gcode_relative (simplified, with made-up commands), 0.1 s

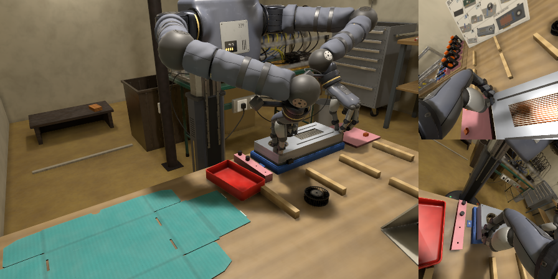R 510 -134 74, 0 1 -100, -89 47 0, 3, tips 15 36 124, 25 53 126, 6 53 125, -10 43 56, -22 42 51. L 517 120 73, 0 -1 -100, -98 -18 1, 3, tips 14 -35 124, 24 -53 126, 6 -54 125, -10 -43 56, -22 -42 51. Base. Camera 1061 -686 468, -78 46 -43, 53 85 -4

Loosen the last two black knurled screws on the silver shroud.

T1 G91 G1 X0.0 Y0.0 Z0.0 A-0.1 B0.2 C11.1 S0.0
T2 G91 G1 X0.3 Y0.2 Z0.9 A-0.2 B-0.1 C11.1 S0.0
